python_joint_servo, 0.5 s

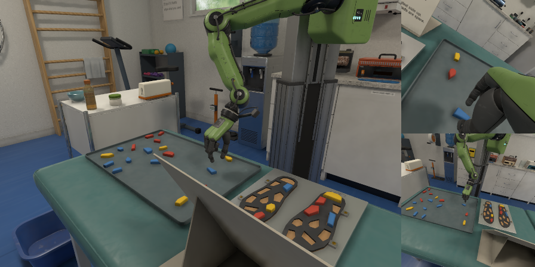R joints -59 66 103 -51 128, 170 -545 65, -1 0 -100, 32 -95 0, 16, tips 15 26 124, 15 70 126, 6 44 74, -10 40 66. Torso joints 747. Base. Camera 897 -796 452, -90 24 -36, 26 97 -2
arm.servo_j([-1.034, 1.157, 1.792, -0.894, 2.234])
arm.gripper.move(0.016)
arm.move_thumb(0.015, 0.026, 0.124)
arm.move_index(0.015, 0.070, 0.126)
arm.move_middle(0.006, 0.044, 0.074)
arm.move_ring(-0.010, 0.040, 0.066)
torso.move(0.747)
base.move(0.000, 0.000, 0.000)

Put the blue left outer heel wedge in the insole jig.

arm.servo_j([-0.850, 0.975, 1.598, -0.797, 2.004])
arm.move_thumb(0.015, 0.025, 0.124)
